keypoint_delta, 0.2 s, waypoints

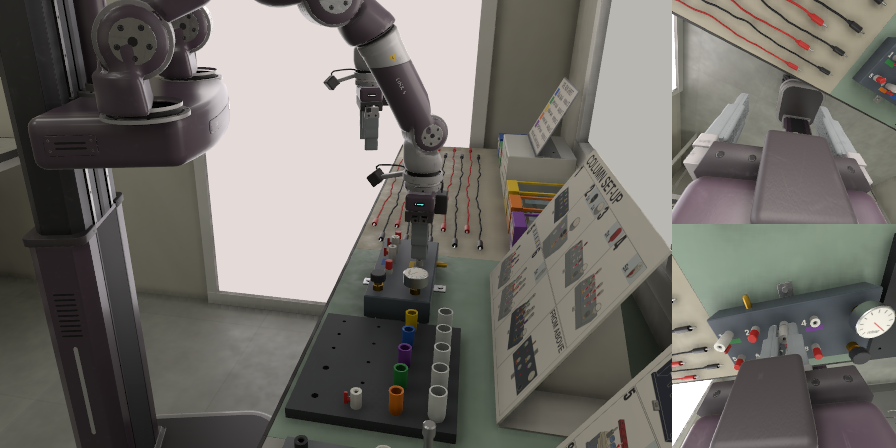R 152 443 944, 1 100 0, -23 1 -97, 14. L 73 313 1265, 0 100 0, 6 0 -100, 94. Base. Camera 1297, 0 38 92, 100 1 0

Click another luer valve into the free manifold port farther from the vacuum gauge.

R499517500496500487502500514 L501501500501499500501499500 B500500500
